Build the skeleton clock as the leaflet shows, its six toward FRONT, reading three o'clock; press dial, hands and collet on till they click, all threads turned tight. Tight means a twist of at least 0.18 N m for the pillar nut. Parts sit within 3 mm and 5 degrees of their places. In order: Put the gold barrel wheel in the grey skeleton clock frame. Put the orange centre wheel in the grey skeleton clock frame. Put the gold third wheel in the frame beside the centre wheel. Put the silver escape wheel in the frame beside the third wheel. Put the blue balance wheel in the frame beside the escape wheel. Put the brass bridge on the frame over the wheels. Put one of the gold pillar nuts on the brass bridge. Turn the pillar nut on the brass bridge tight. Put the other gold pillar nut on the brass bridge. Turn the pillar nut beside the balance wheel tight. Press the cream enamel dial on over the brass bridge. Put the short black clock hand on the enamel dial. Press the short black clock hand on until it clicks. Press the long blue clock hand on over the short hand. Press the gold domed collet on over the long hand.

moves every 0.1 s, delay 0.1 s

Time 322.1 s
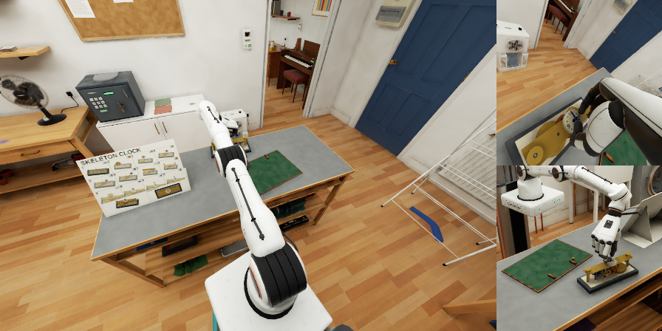C546 R472668480500600500575500566007t524546655i525587657m509562602r486556592l470556583e491601359

Rm500500503r500501502l501500501
hold
R501495498t501497499i500503499m500500502
R501487498
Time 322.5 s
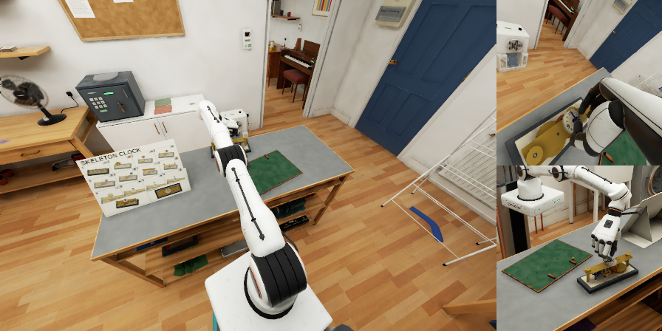C546 R473667480500600500575500566007t524546655i525588657m509562605r486557594l470556584e491601359

R503484497500499500500t500498500i499502500
R506490493500496500500
R508495489500494500500
R508496487500494500500
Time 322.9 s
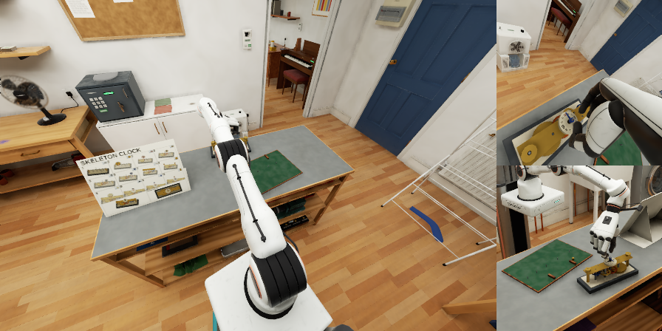C546 R475663478500600500572500570011t524544655i525590657m509562605r486557594l470556584e493588356

R509499486500491500500
R511502483500487500500
R513503480500484500500
R515505478500481501500
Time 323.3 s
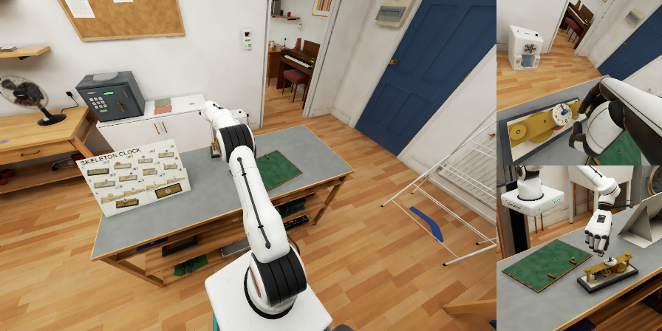C546 R479664472501600500558499582011t524544655i525590657m509562605r486557594l470556584e498571348

R517509475500476501500
R519510473500473501500
R518510473500472501500
R517509476500473501500
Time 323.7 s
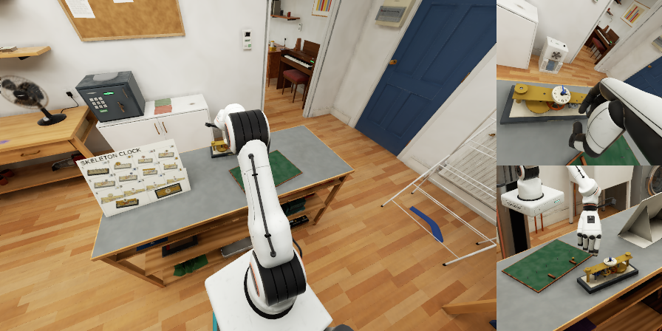C546 R486668461501600500522500598011t524544655i525590657m509562605r486557594l470556584e507556339

R515508481500478501500
R513507485499482500500
R510505487499485500500
R508504489499487501500
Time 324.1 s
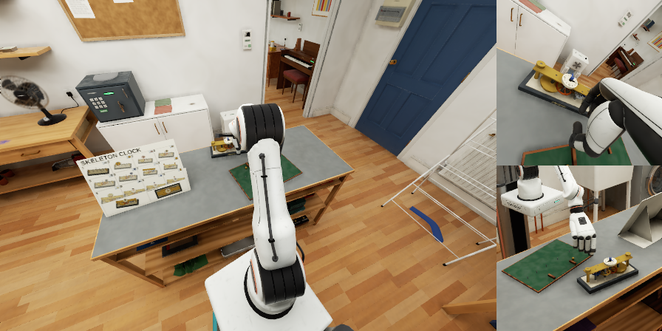C546 R491672454501600500493500600011t524544655i525590657m509562605r486557594l470556584e514552335

R508504489500488501500
R508504490500488501500
R508504490499489501500
R508504490499489501500
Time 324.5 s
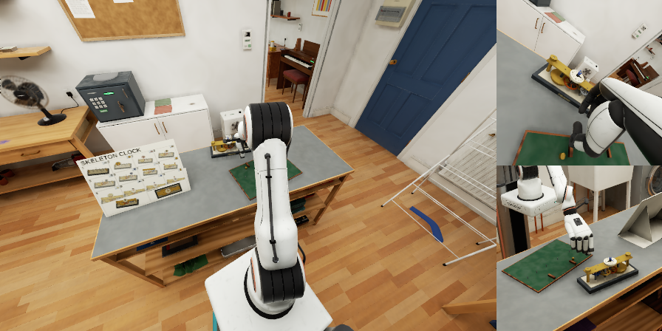C546 R494674449501600500475500597011t524544655i525590657m509562605r486557594l470556584e517551334

R508505489500488500500
R509505487500487501500
R511506485499486501500
R513508482499484501500
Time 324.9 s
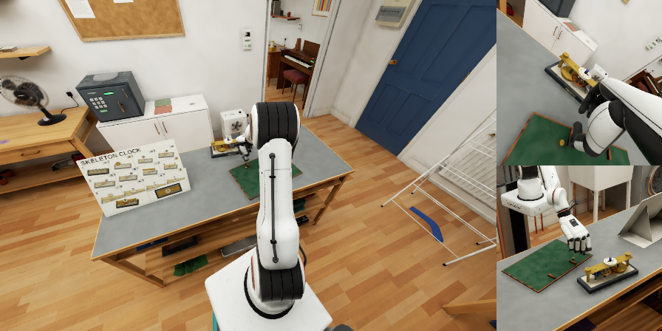C546 R498677444501600500457500590011t524544655i525590657m509562605r486557594l470556584e521550334

R515510480500483501500
R513512481500486501500
R510511485499491500500
R506509490499495500500
